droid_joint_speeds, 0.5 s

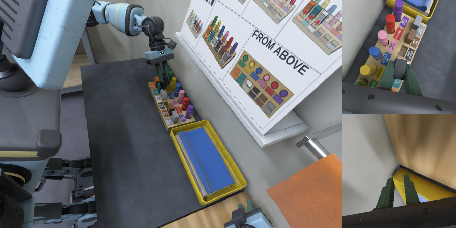R joints 117 69 -90 86 -64 37 -100, 656 -385 865, 62 49 -61, -71 0 -71, 20. L joints 141 46 -101 93 -62 66 -33, 578 171 942, 11 -47 -87, -97 -24 1, 19. Torso joints 310. Base. Camera 348 -407 1440, 29 58 -77, 93 -35 9

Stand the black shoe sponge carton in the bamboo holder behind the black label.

[0.00, 0.00, 0.00, 0.00, 0.00, 0.00, 0.00, 0.82, -0.15, -0.29, 0.10, -0.20, 0.07, 0.08, -0.34, 0.86, 0.000, 0.000, 0.000, 0.000]
